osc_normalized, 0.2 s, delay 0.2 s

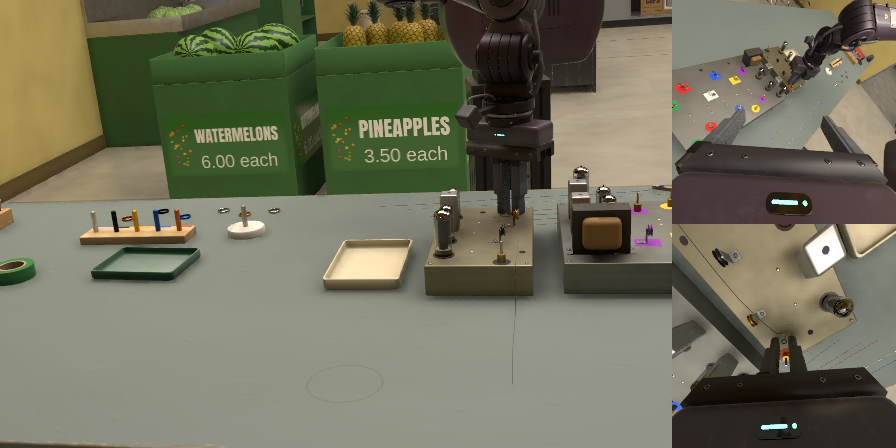R 557 -108 52, 0 0 -100, -65 -76 0, 12. L 516 208 266, 19 -79 -58, -77 -49 41, 110. Camera 1713 -299 422, -95 -5 -31, -2 100 -9

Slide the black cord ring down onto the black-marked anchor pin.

[-0.004, -0.001, 0.000, 0.000, 0.000, 0.000, 1.00, 0.000, 0.000, 0.000, 0.000, 0.000, 0.000, -1.00]
